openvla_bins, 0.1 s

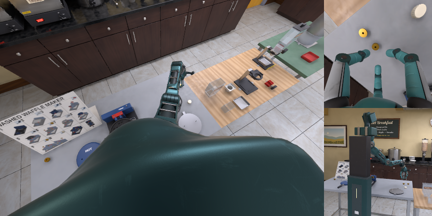R 129 -202 884, 0 43 90, -53 77 -36, 46, tips 0 -31 152, 27 16 153, -27 16 153. Base. Camera 815, 0 -43 -90

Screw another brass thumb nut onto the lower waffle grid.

128 131 135 128 128 128 79 128 128 128 128 128 128 128 128 128 128 128 128
